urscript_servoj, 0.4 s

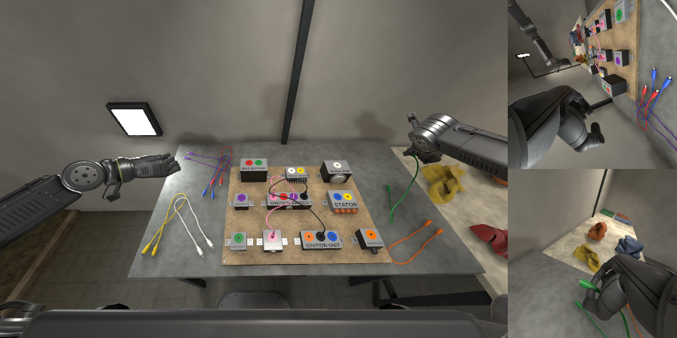R joints 98 73 -109 91 48 -76 127, 542 -541 200, 38 -2 -93, -4 -100 0, 0, tips 15 30 89, 15 49 91, 5 37 53, -9 36 47, -18 35 43. L joints -2 76 -8 121 110 -29 -112, 490 261 218, 86 -13 -50, 15 99 1, 7, tips 14 -25 90, 15 -52 91, 6 -37 62, -8 -34 55, -18 -33 50. Torso joints 819. Base. Head 0 50. Camera 130 0 620, 64 0 -77, 0 -100 0
servoj([1.7037, 1.2808, -1.9088, 1.5891, 0.8448, -1.3313, 2.2167]) # right
rq_move(255) # right
set_thumb([0.015, 0.030, 0.089]) # right
set_index([0.015, 0.049, 0.091]) # right
set_middle([0.005, 0.037, 0.053]) # right
set_ring([-0.009, 0.036, 0.047]) # right
set_little([-0.018, 0.035, 0.043]) # right
servoj([-0.0436, 1.3260, -0.1333, 2.1047, 1.9120, -0.4985, -1.9591]) # left
rq_move(233) # left
set_thumb([0.014, -0.025, 0.090]) # left
set_index([0.015, -0.052, 0.091]) # left
set_middle([0.006, -0.037, 0.062]) # left
set_ring([-0.008, -0.034, 0.055]) # left
set_little([-0.018, -0.033, 0.050]) # left
set_torso([0.819])
set_base([0.000, 0.000, 0.0000])
set_head([0.0010, 0.8734])

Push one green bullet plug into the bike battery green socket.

servoj([2.1385, 1.2835, -2.0499, 1.5788, 1.0489, -1.4345, 1.7616]) # right
set_thumb([0.017, 0.045, 0.081]) # right
set_index([0.018, 0.035, 0.082]) # right
set_ring([-0.009, 0.035, 0.047]) # right
servoj([-0.0289, 1.3205, -0.1477, 2.1022, 1.9045, -0.5003, -1.9546]) # left
rq_move(232) # left
set_thumb([0.015, -0.025, 0.090]) # left
set_index([0.014, -0.054, 0.091]) # left
set_middle([0.005, -0.037, 0.063]) # left
set_ring([-0.008, -0.034, 0.056]) # left
set_base([0.000, 0.000, -0.0002])
set_head([-0.0015, 0.8737])
